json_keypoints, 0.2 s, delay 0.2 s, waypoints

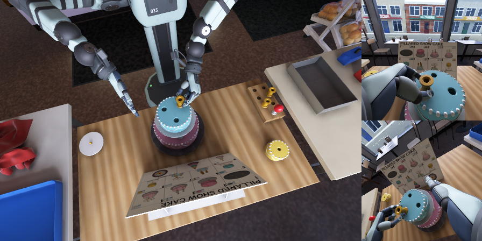R 554 -167 313, 17 92 -34, 74 -35 -57, 25, tips 46 87 63, 22 121 81, 3 129 86, -15 122 82. L 587 -43 231, 28 -71 -65, -94 -34 -3, 15, tips 13 -20 104, 13 -58 106, 6 -37 56, -8 -35 50. Base. Camera 912 -107 799, -40 6 -91, 27 96 -5
{"right": {"points": [533.4, -278.1, 354.1, 537.3, -159.4, 325.7, 570.6, -175.1, 300.1], "thumb": [46.3, 87.4, 62.7], "index": [22.2, 120.7, 81.1], "middle": [3.5, 129.0, 85.7], "ring": [-14.7, 121.9, 81.5]}, "left": {"points": [553.7, 41.9, 308.7, 570.7, -49.4, 230.7, 603.7, -37.5, 231.9], "thumb": [13.5, -19.9, 104.3], "index": [12.8, -57.9, 105.6], "middle": [5.6, -37.2, 56.1], "ring": [-8.2, -34.9, 50.3]}, "base": [0.0, 0.0, 0.000]}

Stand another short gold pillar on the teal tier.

{"right": {"points": [533.2, -277.5, 354.8, 537.8, -159.2, 325.5, 570.1, -174.8, 300.4], "thumb": [46.4, 87.4, 62.7], "index": [22.0, 120.1, 81.5], "middle": [3.7, 127.7, 87.0], "ring": [-14.5, 121.2, 82.4]}, "left": {"points": [545.4, 61.6, 322.5, 559.7, -30.7, 244.4, 598.2, -16.8, 245.8], "thumb": [12.5, -15.9, 104.3], "index": [12.8, -61.9, 105.6], "middle": [5.6, -37.2, 60.0], "ring": [-8.2, -33.7, 55.0]}, "base": [-0.6, 0.6, 0.001]}
